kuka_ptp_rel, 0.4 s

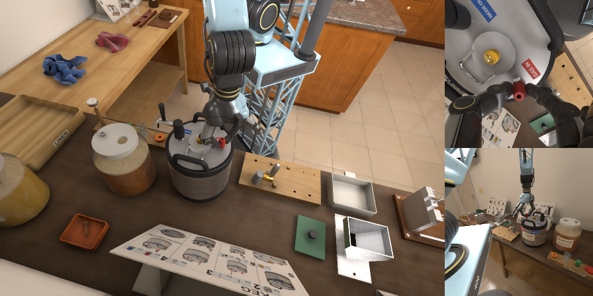R joints -10 30 48 117 -31 46 -109, 432 420 245, 0 0 -100, -100 -10 0, 14, tips 0 -20 175, 30 119 162, 0 18 177, -30 117 163. Torso joints 559. Base. Camera 665 782 763, -34 -51 -79, -88 47 7

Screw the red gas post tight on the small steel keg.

PTP_REL {A1 -7.32, A2 -3.22, A3 -9.89, A4 0.13, A5 7.56, A6 -2.53, A7 34.55}
GRIP(0.0)
SET_index({index_x 0.0, index_y -9.7, index_z 6.3})
SET_ring({ring_x 0.0, ring_y -9.4, ring_z 6.0})
